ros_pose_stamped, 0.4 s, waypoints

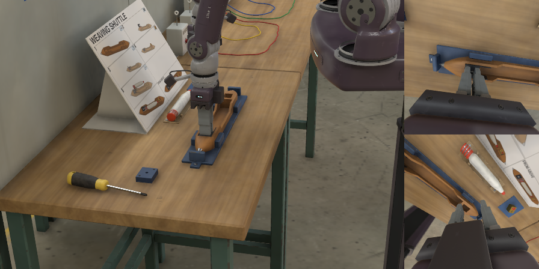R 425 -238 131, -1 0 -100, 67 -74 -1, 41. L 415 5 56, 0 0 -100, -24 -97 0, 10. Base. Camera 329 1565 793, 6 -90 -43, -100 -5 -3
right_pose: {position: {x: 0.4254, y: -0.2375, z: 0.1310}, orientation: {x: -0.933, y: -0.361, z: 0.004, w: 0.003}}
right_gripper: {position: 0.0410}
left_pose: {position: {x: 0.4155, y: 0.0055, z: 0.0558}, orientation: {x: -0.993, y: 0.120, z: 0.002, w: 0.002}}
left_gripper: {position: 0.0096}
base: {forward: 0.0000, left: 0.0000, turn_left: 0.000}

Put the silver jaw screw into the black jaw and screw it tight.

right_pose: {position: {x: 0.4258, y: -0.2377, z: 0.1308}, orientation: {x: -0.933, y: -0.361, z: 0.004, w: 0.003}}
left_pose: {position: {x: 0.4164, y: 0.0048, z: 0.0550}, orientation: {x: -0.966, y: -0.260, z: 0.000, w: 0.001}}
left_gripper: {position: 0.0227}
